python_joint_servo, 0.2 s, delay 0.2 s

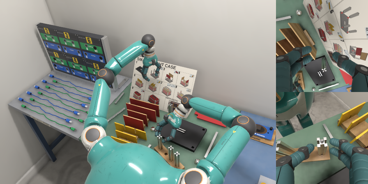R joints 117 44 -85 97 143 -71 0, 347 54 111, -63 36 -69, 46 89 5, 33, tips 0 -25 146, 12 24 147, -12 24 147. L joints 128 58 -78 56 -79 106 0, 629 256 250, 0 0 -100, 88 -47 0, 45, tips 0 32 145, 12 -30 146, -12 -30 146. Torso joints 386. Base. Camera -337 -371 1124, 60 47 -65, 52 -84 -12
right.servo_j([2.035, 0.775, -1.488, 1.688, 2.488, -1.240, 0.008])
right.gripper.move(0.033)
right.move_thumb(0.000, -0.025, 0.146)
right.move_index(0.012, 0.024, 0.147)
right.move_middle(-0.012, 0.024, 0.147)
left.servo_j([2.237, 1.006, -1.363, 0.969, -1.373, 1.846, -0.008])
left.gripper.move(0.045)
left.move_thumb(0.000, 0.032, 0.145)
left.move_index(0.012, -0.030, 0.146)
left.move_middle(-0.012, -0.030, 0.146)
torso.move(0.386)
base.move(0.000, 0.000, 0.000)

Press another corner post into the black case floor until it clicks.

right.servo_j([2.003, 0.759, -1.500, 1.697, 2.456, -1.208, 0.004])
right.move_index(0.012, 0.024, 0.146)
right.move_middle(-0.012, 0.024, 0.146)
